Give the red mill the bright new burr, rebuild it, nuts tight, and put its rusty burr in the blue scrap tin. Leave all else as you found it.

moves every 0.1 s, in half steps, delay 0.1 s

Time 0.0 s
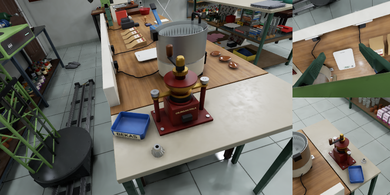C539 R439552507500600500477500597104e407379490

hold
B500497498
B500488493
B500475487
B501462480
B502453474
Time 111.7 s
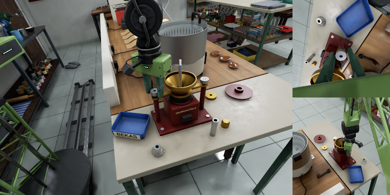C539 R497582353500600500431500572036e461409357

R500500500500558500500
R500500500500526500500
hold
hold
R500500500500500500492
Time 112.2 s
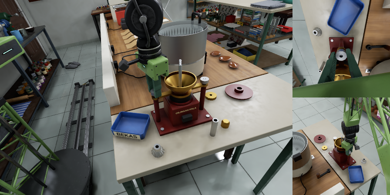C539 R497582353500600500453500588028e461409357

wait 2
R499500501500466500500
R499500501500432500500
R499500501501418501500
R500500500501418501500
R500500500500418500500
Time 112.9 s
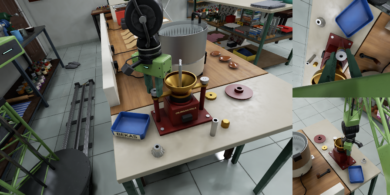C539 R497582353500600500414500551028e461409357

R500500500500418500500
R499500501500418500500
R499500501500418500500
R499500501500420500500
R500500500500420500500
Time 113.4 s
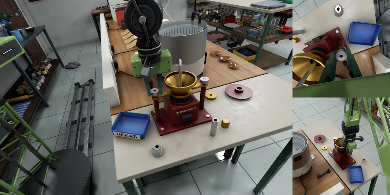C539 R497582353500600500402500478028e461409357

R500500500500418500500
R500500500500418500500
R500500500500418500500
R500500500500420500500
R500500500500420500500
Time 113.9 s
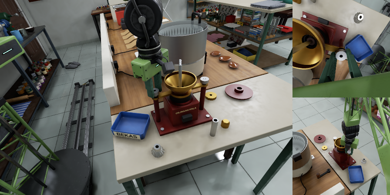C539 R497582353500600500444500417028e461409357

R500498500500434500500
R500494500500464500500
R500492500
hold
R500498500
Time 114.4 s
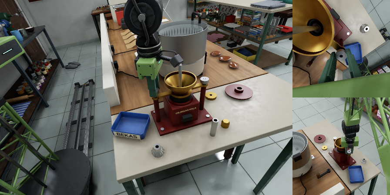C539 R497581353500600500471500404028e460408357

hold
hold
R500478500500502500500
R500454497500508500500
R504438487500528500500
R511438474500550500500
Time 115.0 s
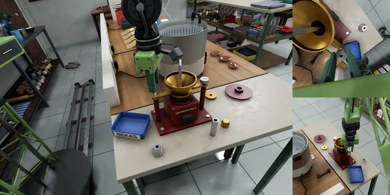C539 R498573352500600500462500407028e456402356

R517456464500562500500
R517472458500568500500
R520492456500572500500
R521506457500572500500
R519518460500570500500
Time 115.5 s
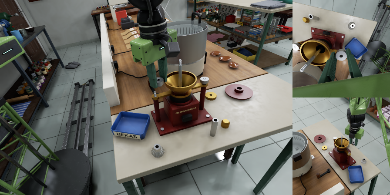C539 R502567341500600500415500447028e453399349

R516528463500570500500
R515534467500570500500
R512538470500572500500
R511542474500572500500
R509544478500570500500
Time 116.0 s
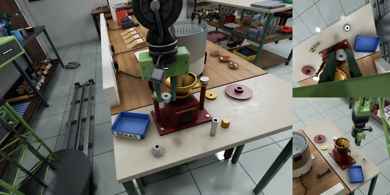C539 R506576332500600500401500511028e458408342

R509544481500570500500
R508546483499572499500
R505548486500572500500
R505548489500570500500
R504548490500570500500
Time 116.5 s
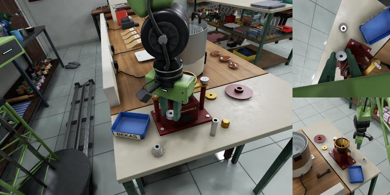C539 R508589328500600500428500569028e464419338

R504548493500572500500
R504548493500572500500
R503550494500570500500
R501550496500570500500
R501552496500568500500
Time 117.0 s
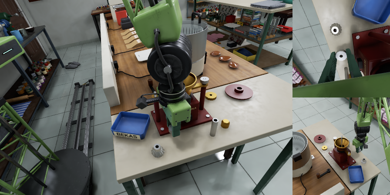C539 R508602326500600500485500599028e470430335

R503560497499560499500
R500568497499550499500
R500556500500530500500
R500538500500512500500
R500518500
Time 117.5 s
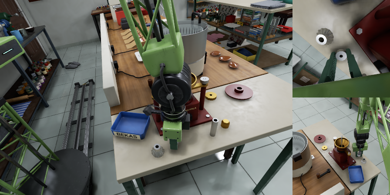C539 R509617326500600500522500597028e475443334

hold
hold
hold
R500500500500500500510
R500500500500500500508
hold
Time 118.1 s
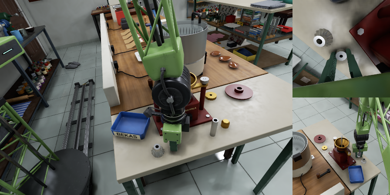C539 R509617326500600500522500597034e475444334

hold
hold
hold
R500472500
R500440500500506500500
R501412501500522500500
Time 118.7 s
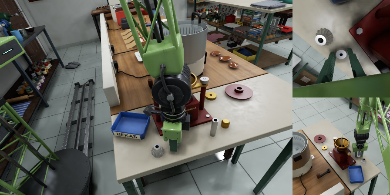C539 R509611326500600500524500597036e473438334

R502404504501540501500
R506406508500554500500
R507412510500564500500
R510418512500570500500
R513420512500570500500
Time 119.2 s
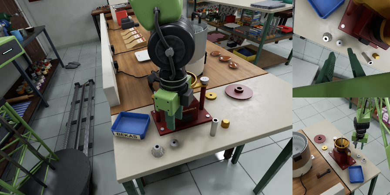C539 R510587328500600500568500573036e464418339

R515422517500570500500
R516424521501570501500
R521426525501572501500
R523428528500572500500
R528432535500570500500
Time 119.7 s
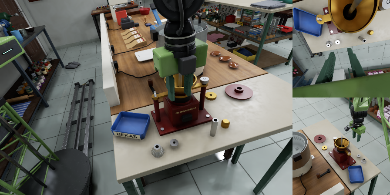C539 R515567334500600500599500516036e456405345

R534436537500570500500
R537442543500570500500
R540450548500570500500
R545462554500572500500
R548474557500572500500
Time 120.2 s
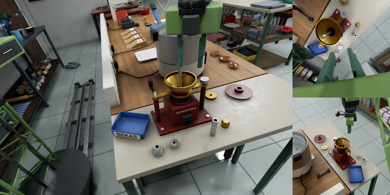C539 R526552346500600500588500453036e453399355

R550494561500570500500
R550512561500570500500
R545534554500570500500
R540552546501568499500
R531576534500560497500
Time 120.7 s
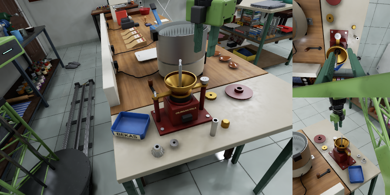C539 R538557360500600500542500409036e461408364

R521592525499548499500
R512598514500530500500
R504590504
R499570499501504499500
R500550500500500500484
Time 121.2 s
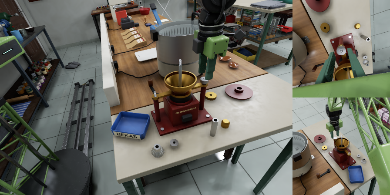C539 R541580363500600500518500402036e471425366

R500524500500500500500
hold
hold
hold
hold
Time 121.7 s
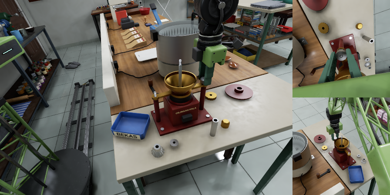C539 R541583364500600500518500402028e472427366

R500502500500466500500
R500502500500430500500
R500502500500416500500
R500502500500416500500
R500502500500416500500
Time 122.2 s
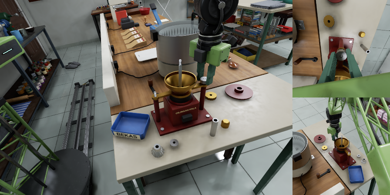C539 R541583364500600500567500426028e472427366

R500502500500414500500
R499502499500414500500
R499502499500416500500
R500502500500416500500
R500502500500414500500
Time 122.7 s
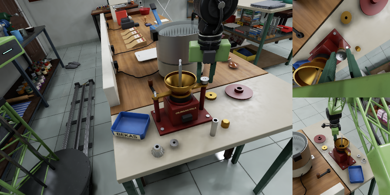C539 R541583364500600500600500493028e472427366

R501502499500414500500
R501502499500416500500
R501502499500416500500
R501502499500414500500
R501502499500414500500
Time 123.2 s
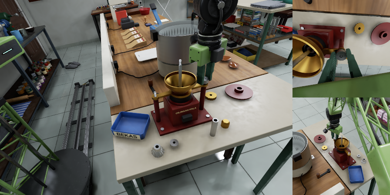C539 R541583364500600500576500565028e472427366

R501502499500416500500
R501502499500416500500
R501502499500416500500
R501502499500414500500
R501502499500414500500
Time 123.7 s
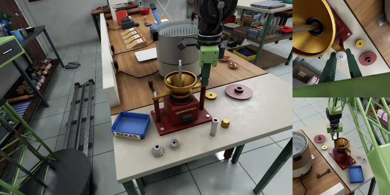C539 R541583364500600500509500600028e472427366

R501500499500416500500
R503500500500416500500
R503500500500414500500
R503500500500414500500
R503500500500416500500
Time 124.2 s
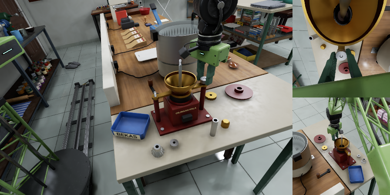C539 R541583363500600500437500577028e472427366

R501500501500416500500
R501500501500416500500
R501500501500414500500
R500500500500414500500
R500500500500416500500
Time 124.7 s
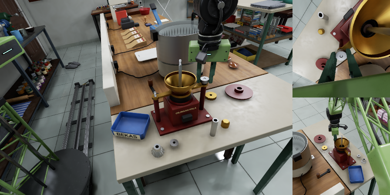C539 R541583363500600500401500511028e472427366

R501500501500416500500
R501500501500416500500
R501500501500416500500
R500500500500416500500
R500500500500416500500
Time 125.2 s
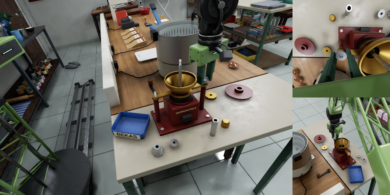C539 R541583363500600500421500438028e472427366

R500500500500416500500
R500500500500416500500
R499500501500428500500
R500500500500458500500
hold
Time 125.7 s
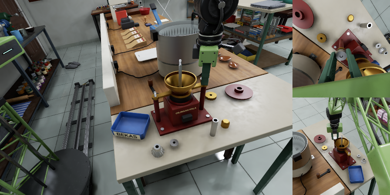C539 R541583364500600500474500403028e472427366

hold
R500500500500500500510
R500500500500500500508
hold
hold
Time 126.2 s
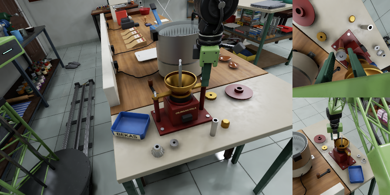C539 R541583363500600500475500403036e472427366

R500500500500502500500
R500500500500526500500
R500502500500558500500
R500500500500578500500
R500500500500582500500
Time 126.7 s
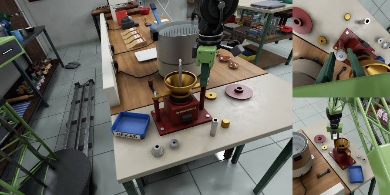C539 R541583363500600500443500418036e472427366

R500500500500582500500
R500500500500584500500
R500500500500584500500
R499500501500584500500
R499500501499582501500
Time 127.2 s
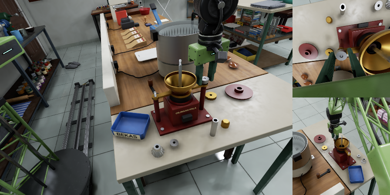C539 R541583364500600500402500481036e472427366

R500500500499582501500
R500500500500584500500
R500500500500584500500
R500500500500584500500
R500500500500582500500
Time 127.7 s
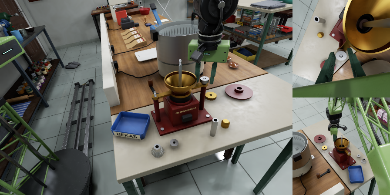C539 R541583364500600500417500555036e472427366

R500500500500582500500
R500500500500584500500
R500500500500584500500
R500500500500584500500
R500500500500584500500
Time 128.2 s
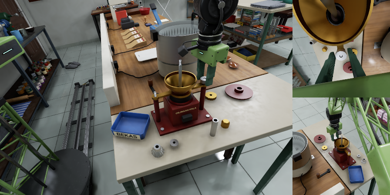C539 R541583364500600500479500598036e472427366

R500500500500582500500
R500500500500582500500
R500500500500584500500
R500500500500584500500
R500500500500584500500
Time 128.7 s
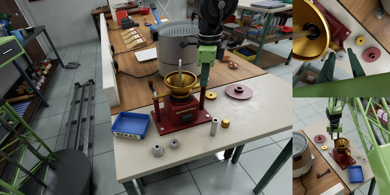C539 R541583364500600500553500585036e472427366

R500500500500582500500
R500500500500582500500
R500500500500584500500
R500500500500584500500
R500500500500584500500
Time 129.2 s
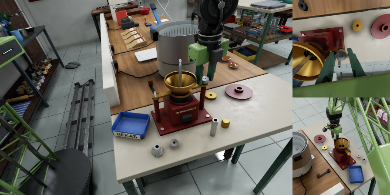C539 R541583364500600500597500523036e472427366

R500500500500582500500
R500500500500582500500
R500500500500584500500
R500500500500584500500
R500500500500584500500
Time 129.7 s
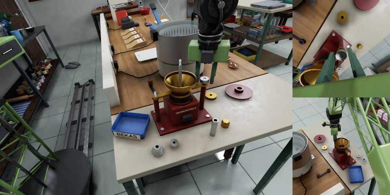C539 R541583364500600500586500449036e472427366

R500500500500582500500
R500500500500582500500
R500500500500584500500
R500500500500580500485
R500502500500552500500
